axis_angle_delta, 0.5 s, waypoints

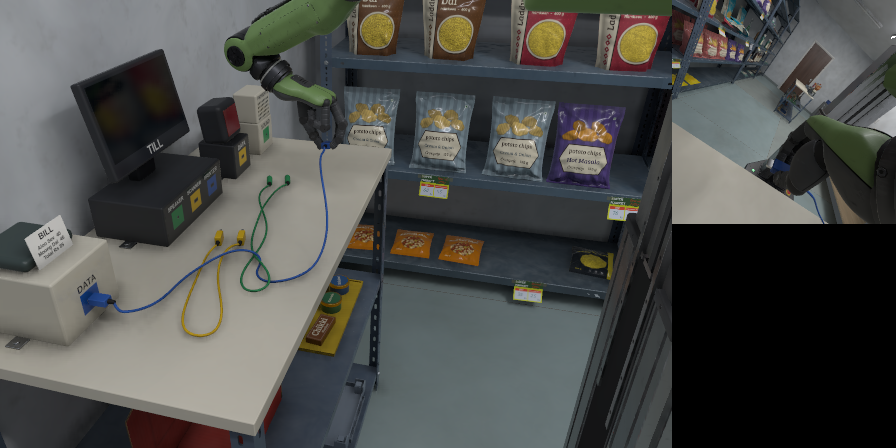R 435 -349 139, -23 8 -97, -97 4 23, 12, tips 16 36 124, 23 63 125, 7 64 125, -10 43 56. Base. Camera 160 647 539, 22 -84 -49, -97 -25 0

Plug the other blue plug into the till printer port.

position: -0.6 0.3 0.8; rotation: 0.50 0.85 -0.15 2.2; gripper: 0.0; thumb: 0.3 2.7 -1.2; index: -0.2 -1.5 -0.6; middle: -0.1 -1.3 -0.6; ring: 0.0 0.0 0.0
